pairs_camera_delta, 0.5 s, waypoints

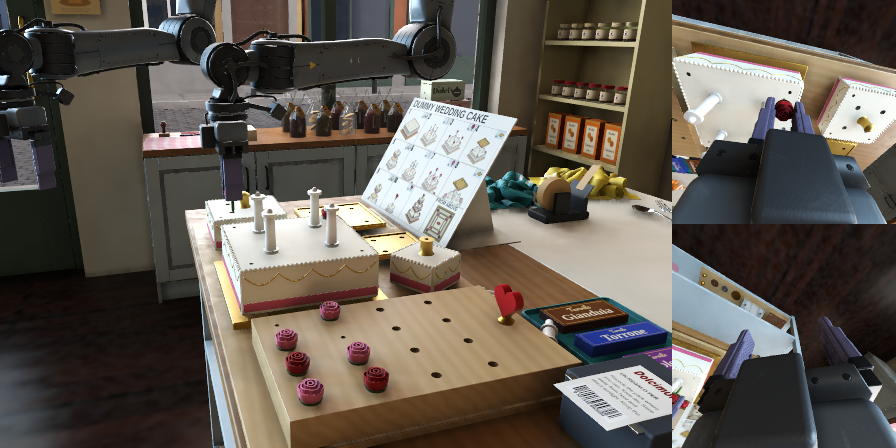R -535 -80 976, 0 95 32, -88 -15 45, 94. L -178 -57 968, 0 95 32, -31 -30 90, 26. Base. Camera 1182, 0 -95 -32

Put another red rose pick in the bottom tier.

R: position x=+0 y=+0 z=+0 | L: position x=-2 y=+9 z=+15 rotation rx=+0.2 ry=-0.1 rz=+0.1 grip=-26 | base forward=+0 left=+0 turn_left=+0.0
